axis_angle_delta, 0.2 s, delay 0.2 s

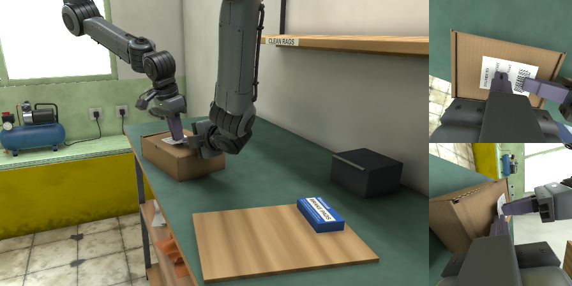R 261 -68 84, -2 95 -32, -2 31 95, 0. L 257 -6 85, 21 0 -98, 3 -100 0, 4. Base. Camera -169 -836 378, 53 79 -32, 83 -56 -1

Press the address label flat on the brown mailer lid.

right position: 0.0 0.0 0.5; rotation: 0.88 0.46 0.11 0.4; gripper: 1.5
left position: -0.1 0.1 -0.6; rotation: 0.96 -0.29 0.00 0.2; gripper: 0.7
base: 0.0 0.0 0.0
